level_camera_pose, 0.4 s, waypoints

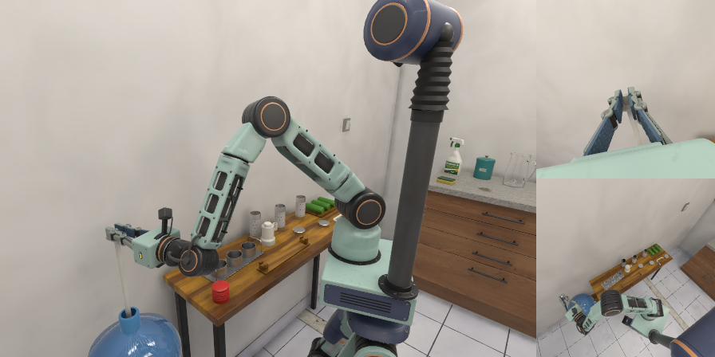R -393 367 692, -88 1 48, 48 0 88, 14. Base. Camera 684, 0 30 95, 100 -1 0
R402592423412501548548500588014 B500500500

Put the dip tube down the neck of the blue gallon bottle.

R402632423412501548548500588000
